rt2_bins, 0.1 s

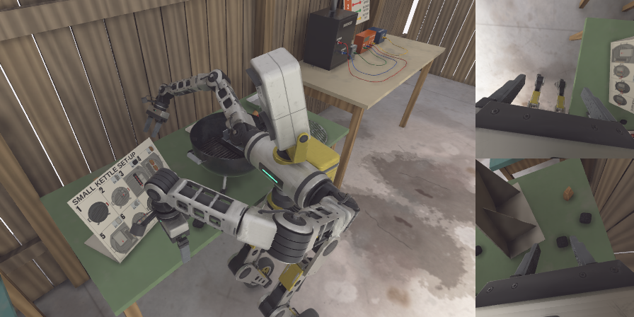R 265 -694 943, 62 17 -77, 19 -98 -6, 59. L 465 34 1092, 0 0 -100, 0 -100 0, 110. Base. Camera 599 516 1773, -44 -63 -64, -82 57 0

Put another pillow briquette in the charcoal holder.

0 128 128 128 128 128 128 118 128 128 128 128 128 128 0 142 128 134
